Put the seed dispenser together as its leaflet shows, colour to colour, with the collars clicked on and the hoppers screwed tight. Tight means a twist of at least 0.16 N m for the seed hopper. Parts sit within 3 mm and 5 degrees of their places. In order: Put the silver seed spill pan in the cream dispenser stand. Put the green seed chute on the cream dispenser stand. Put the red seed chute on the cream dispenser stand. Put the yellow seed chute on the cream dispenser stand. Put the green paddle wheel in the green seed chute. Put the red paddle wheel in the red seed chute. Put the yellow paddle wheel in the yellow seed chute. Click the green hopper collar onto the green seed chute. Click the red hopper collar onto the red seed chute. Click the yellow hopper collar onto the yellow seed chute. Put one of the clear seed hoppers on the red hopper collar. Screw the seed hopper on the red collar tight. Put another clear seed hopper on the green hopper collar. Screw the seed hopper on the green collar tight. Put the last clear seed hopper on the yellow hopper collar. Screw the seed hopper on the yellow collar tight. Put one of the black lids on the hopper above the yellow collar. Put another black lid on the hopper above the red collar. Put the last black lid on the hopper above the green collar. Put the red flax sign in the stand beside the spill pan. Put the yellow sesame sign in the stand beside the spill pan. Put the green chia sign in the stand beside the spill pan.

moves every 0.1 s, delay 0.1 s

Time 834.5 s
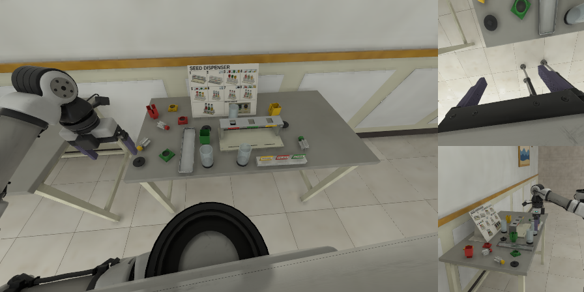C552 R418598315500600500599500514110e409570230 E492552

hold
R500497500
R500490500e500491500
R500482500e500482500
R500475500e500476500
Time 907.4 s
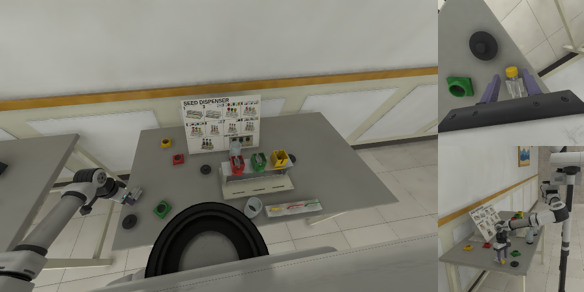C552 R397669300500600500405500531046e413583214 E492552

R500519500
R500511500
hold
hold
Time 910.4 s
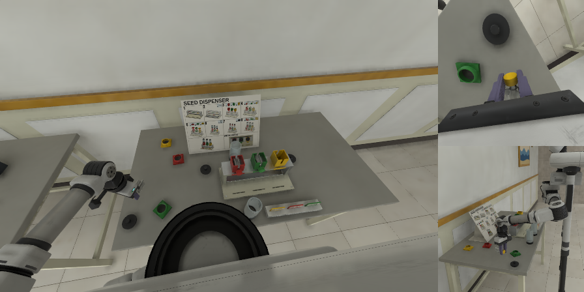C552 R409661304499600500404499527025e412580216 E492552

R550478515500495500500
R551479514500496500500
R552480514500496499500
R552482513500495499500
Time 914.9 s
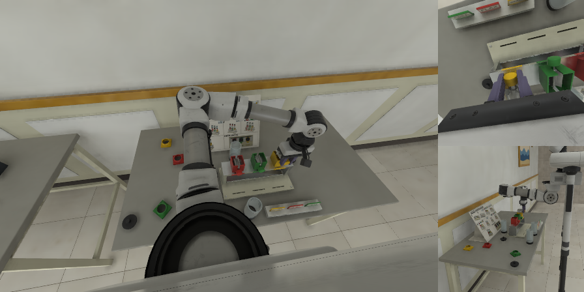C552 R571638330501600500401501486025e481567336 E492552

R500515500
R500515500
R500515500
R500513500
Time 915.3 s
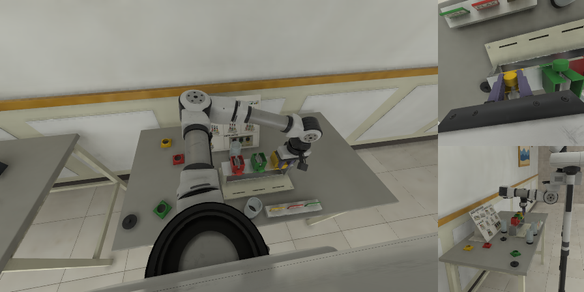C552 R571645330500600501401500485025e482570336 E492552

R500509500
R500505500
R500502500
R500501500
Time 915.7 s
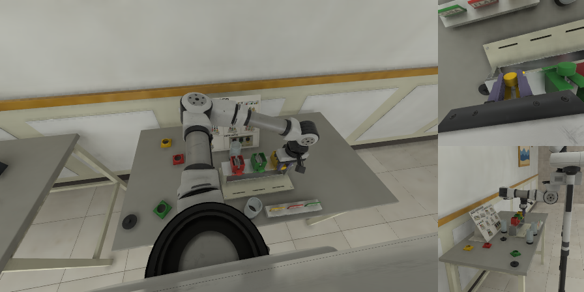C552 R571648330501600501401501485025e482572336 E492552

hold
hold
R500501500499500500513
hold
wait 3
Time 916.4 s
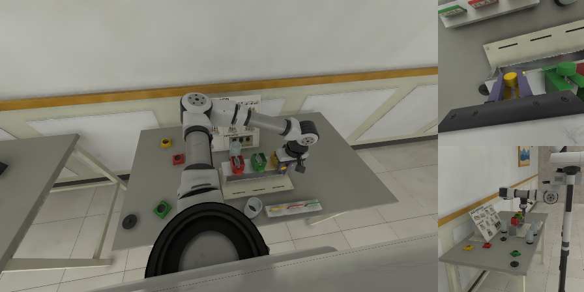C552 R571648330501600500401501486029e482572336 E492552

hold
R500495500
R500487500
R500475500
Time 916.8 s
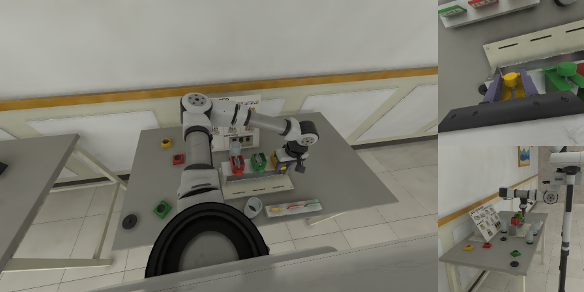C552 R571648330501600500401501485038e482572336 E492552

R500463500
R497454500500500500540
R492450501e489478495
R479457501
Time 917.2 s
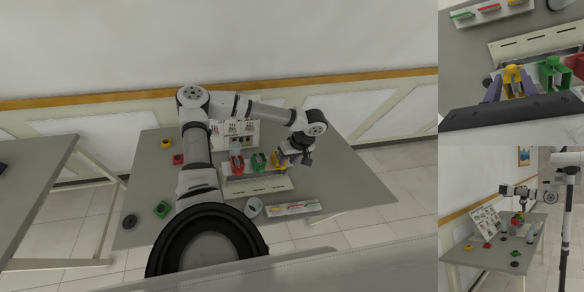C552 R571634330501600500401501485038e481565335 E492552

R462472501500502500500
R450487501500504501500
R445498501500506501500
R444504500500508500500
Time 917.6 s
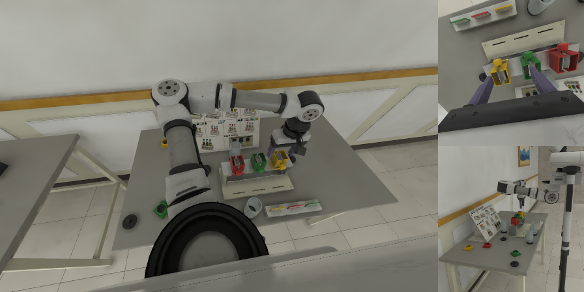C552 R558621331501600500401501488078e466559330 E492552

R444508499500508500500e445511472
R445510498500508500500
R445512498500508501500
R446513497500508501500
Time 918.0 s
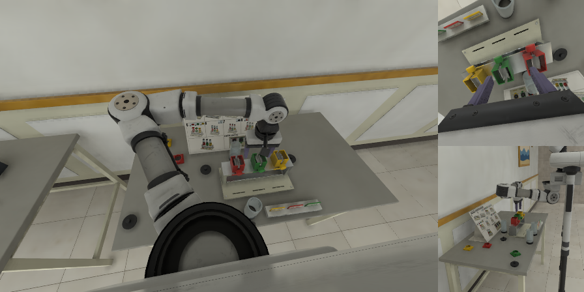C552 R535624330501600501400501499078e444562319 E492552

R446514495499508501500
R446514493499508500500
R446515492500508500500
R447516491500508500500e466512447
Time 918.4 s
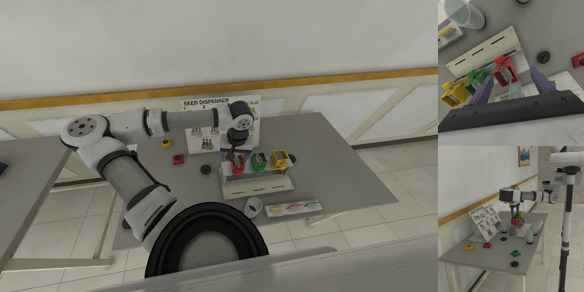C552 R512629329501600500401501511078e425566301 E492552

R448516490500508501500e470513446
R448516488500508501500
R448516485500508501500
R449516483500508500500
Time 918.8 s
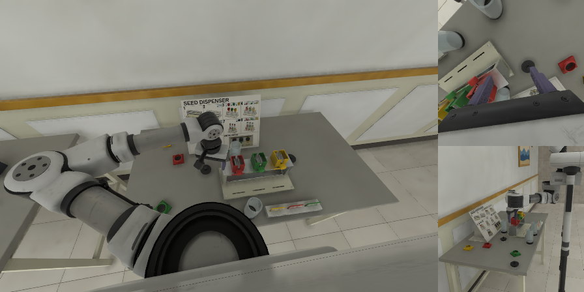C552 R491636325501600500403501522078e412571278 E492552

R450516482500508500500
R451516480500508501500
R451516477500508501500
R453516475500508500500
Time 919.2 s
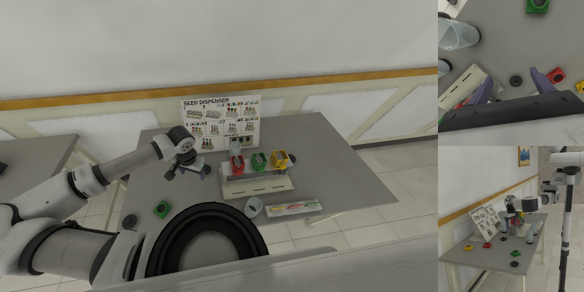C552 R470643317501600500406501533078e407573252 E492552

R454517473500508500500
R456518471500508501500e509502442
R458520469500508501500e513503447
R462524469499508500500e514505453
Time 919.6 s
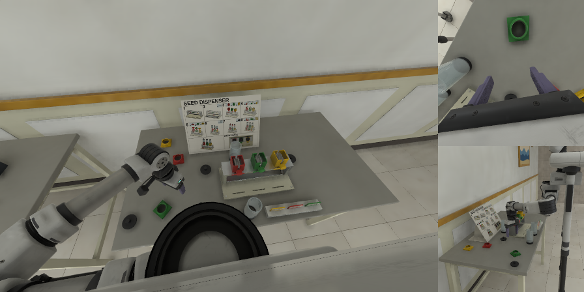C552 R451650306501600500410501544078e409574227 E492552

R466531470499508500500e513506460
R475532476500506500500e511509471
R486529485500504501500
R495521494
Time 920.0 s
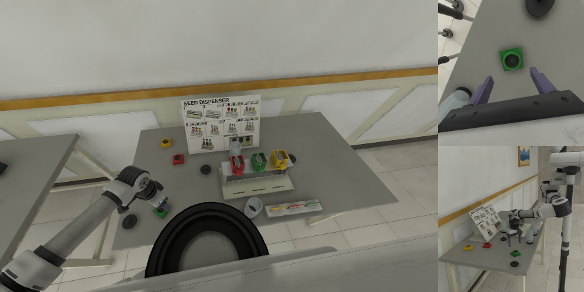C552 R437662294501600500415501553078e415577210 E492552

R499509499
R500502500500500500500
hold
hold
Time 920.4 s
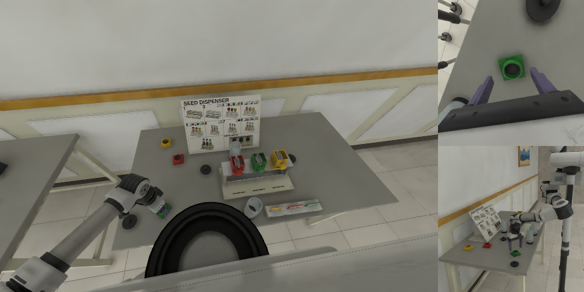C552 R436667293500600500416500555078e415579210 E492552

R500510502500501500500
R499519503
R499524502
R500523501
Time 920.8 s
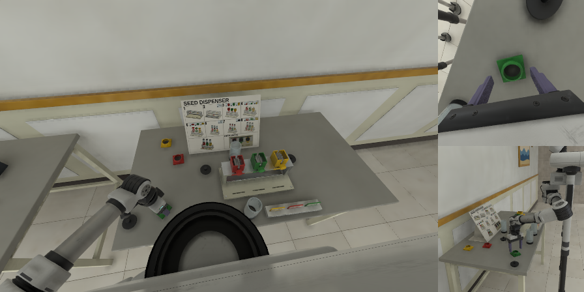C552 R436670293500600500417500555078e414581211 E492552

R500517500
R500509500
R500504500
hold
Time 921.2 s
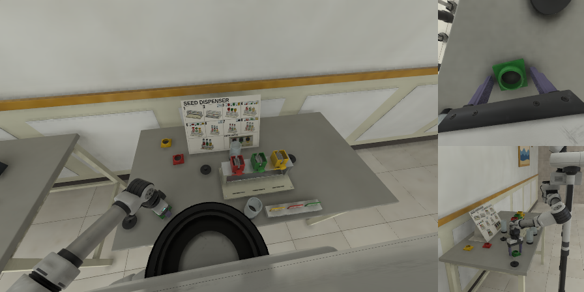C552 R436677293501600500417501556078e414585212 E492552

hold
R500499500500500500472
hold
hold
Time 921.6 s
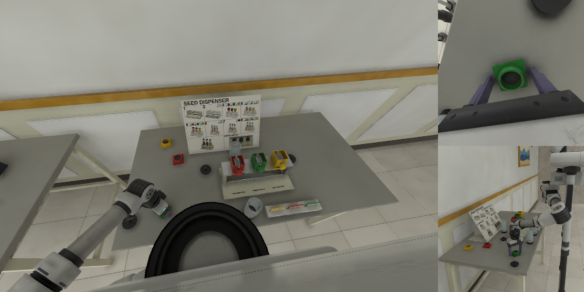C552 R436678294501600500417501555078e414585212 E492552

hold
hold
hold
hold
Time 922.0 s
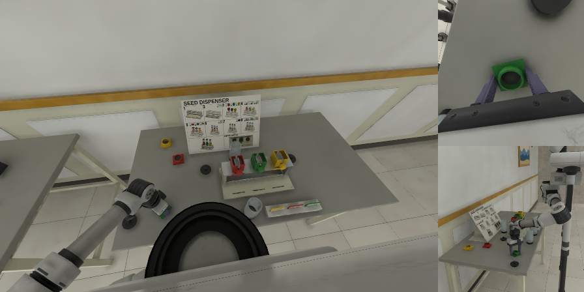C552 R436678294501600500417501555059e414585212 E492552

hold
R502489502500499500500
R505476505500497500500e499491500
R514466514500494500500e495491508
R524462523500492500500e491495522
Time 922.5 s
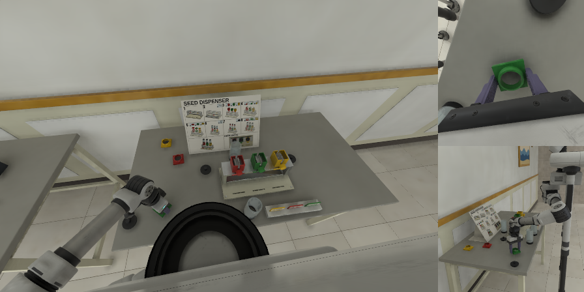C552 R437672295500600500415500553059e414583212 E492552

R532463528500491500500e488496534
R537466529500490500500
R540469528500490500500
R542470527500490500500
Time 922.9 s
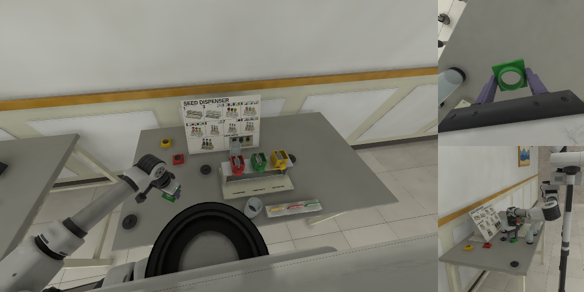C552 R450657306500600500409500541059e410581225 E492552

R543471525500491500500
R545471523500491500500
R547472521500490500500
R548473520500490499500
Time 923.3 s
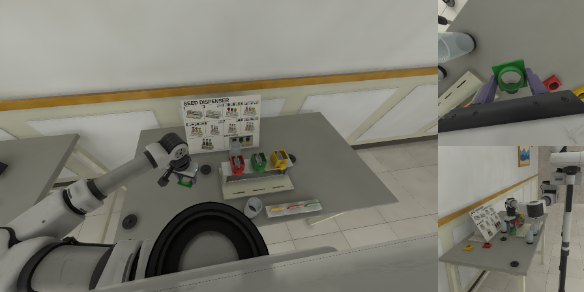C552 R469644316500600500404500529059e407579247 E492552

R549475518500490499500
R550476516500490500500
R552477514500490500500e521492564
R553479513500490499500
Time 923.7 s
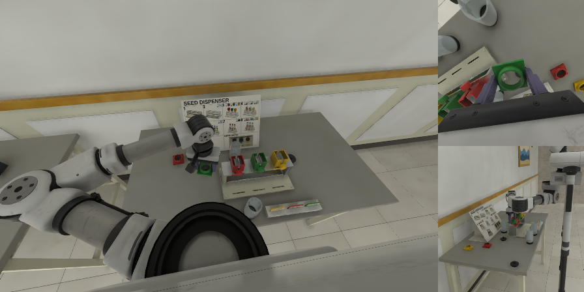C552 R489634323500600500401500515059e410575273 E492552

R553481513500491499500
R554483513500491500500
R555486513500490500500
R556489513500490499500
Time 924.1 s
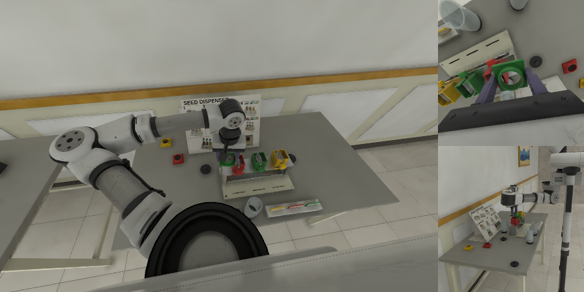C552 R511626328500600500400500501059e423570298 E492552

R556494514501490499500e545494546
R556499514501491500500e548497543
R553509515500494500500
R548518514500497499500
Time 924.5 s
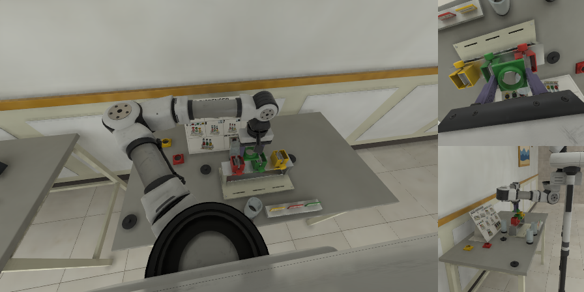C552 R534624334500600500401500488059e442567318 E492552

R531524510
R514524505
R503516502
hold
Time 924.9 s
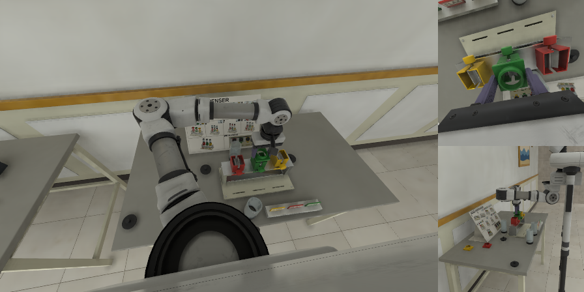C552 R545633337500600500401500486059e455570327 E492552

hold
hold
R499501500
R499503500500500501500
R500505500
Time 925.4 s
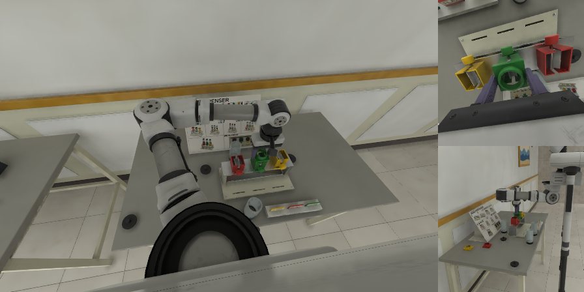C552 R545634338501600500401501486059e455571327 E492552

R500506500
R500506500
R500505500
R500505500
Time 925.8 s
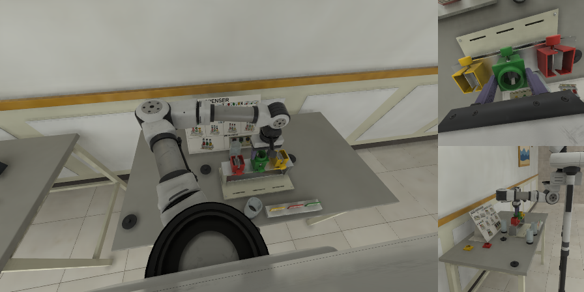C552 R545636338500600500401500486059e455572327 E492552

R500505500
R500504500
hold
R500500500
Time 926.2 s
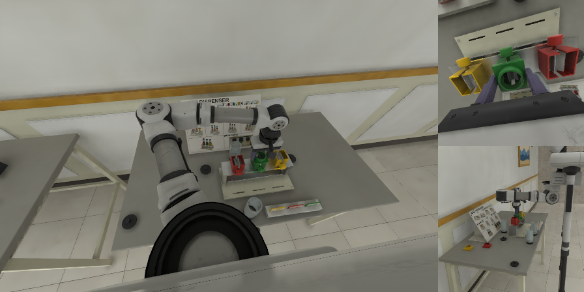C552 R545638338500600500401500486059e455572327 E492552

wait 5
R500503500
R500506500
R500508500
R500510500
R500512500
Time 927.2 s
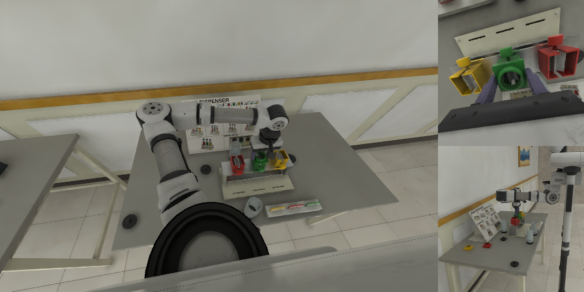C552 R545638338500600501401500486059e455573328 E492552

R500512500
R500512500
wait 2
R500505500
R500500500
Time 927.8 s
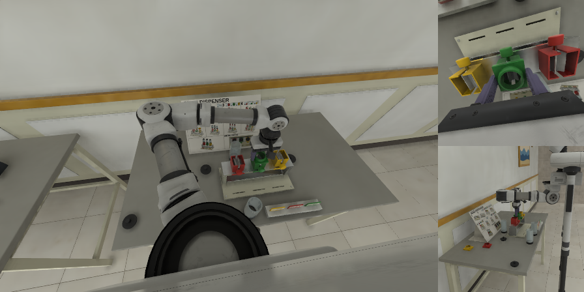C552 R545638338500600500401500486059e456573328 E492552

R500498500
hold
hold
hold
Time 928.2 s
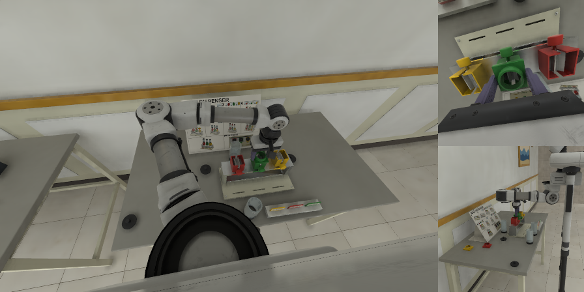C552 R545638338500600500401500486059e455572327 E492552

R500501500
R500502500500500500513
hold
hold
hold
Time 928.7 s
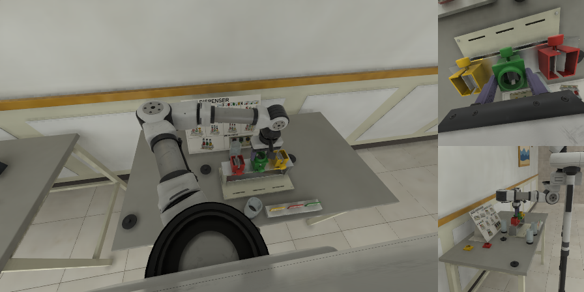C552 R545638338500600500401500486059e455572327 E492552

hold
hold
R500499500
R500492500
R500481500
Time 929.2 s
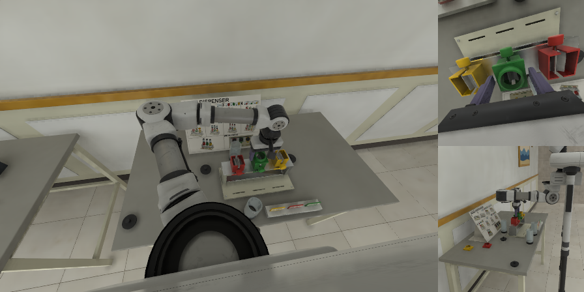C552 R545638338500600500401500486072e455572327 E492552

R498467501
R493458502500499500506
R477468506
R461486510500499500500
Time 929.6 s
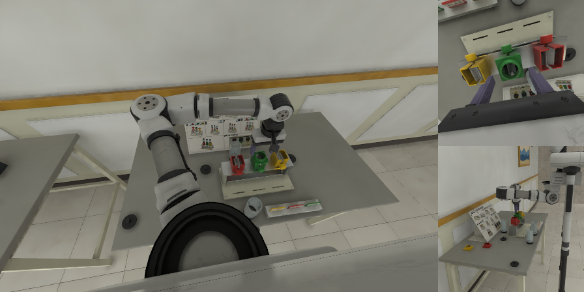C552 R544626338500600500401500486072e454566326 E492552

R451504513500499500500e460507474
R450514512500499500500e462514473
R451520511
R452522511500499500500
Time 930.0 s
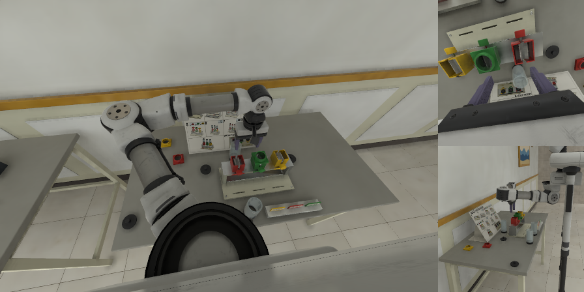C552 R527625343500600500401500484078e439567316 E492552

R451523511500498501500
R452523511
R452523510500498500500
R452523510
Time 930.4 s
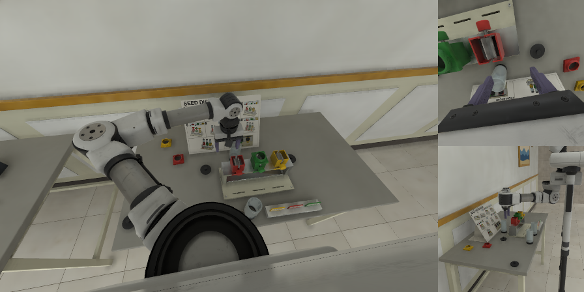C552 R507634347500600500402500482078e427572304 E492552

R451522510500499500500
R451521510500499501500
R451520509
R451520509500498500500e488511476
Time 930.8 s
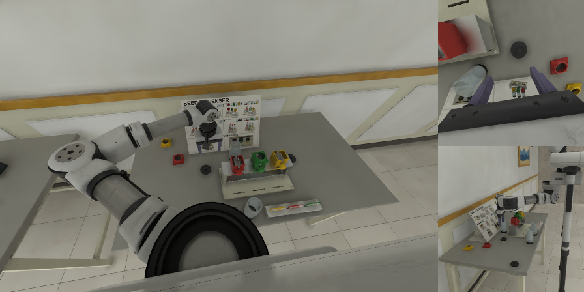C552 R487644351500600500402500481078e418577292 E492552

R450520509
R450519510
R450518510500499501500
R451519509500498501500
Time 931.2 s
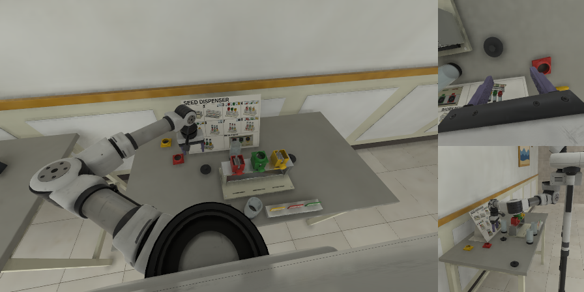C552 R466651355501600500402500479078e414580282 E492552

R452522509
R456525508
R469525506
R484522503
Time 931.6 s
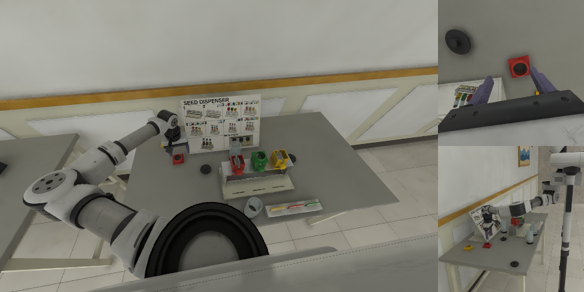C552 R447660359500600499403500477078e412584277 E492552

R494514501
hold
hold
hold
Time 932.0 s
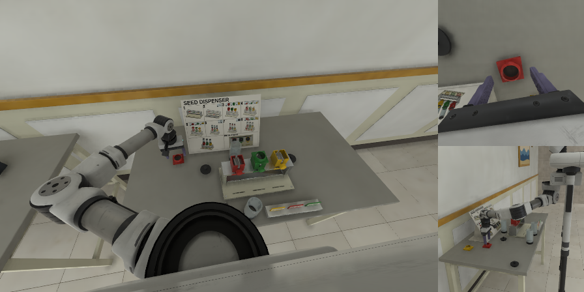C552 R442666360500600500403500477078e412587277 E492552

hold
R500509503
R500519505500501500500
R501525504
R501523501
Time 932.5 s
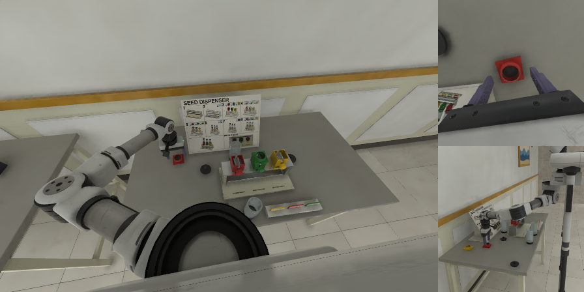C552 R442670361500600500403500478078e413588278 E492552

R500516500e502512499
R500509500
R500504500
hold
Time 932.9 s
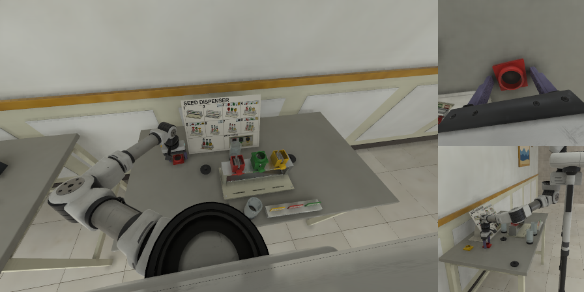C552 R442677361500600500402500478078e414593279 E492552

hold
R500500500500500500472
hold
hold
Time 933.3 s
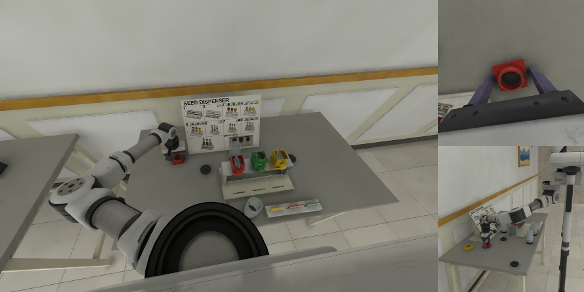C552 R442677361500600500402500478077e414593279 E492552

hold
hold
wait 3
R501488499
R504476497
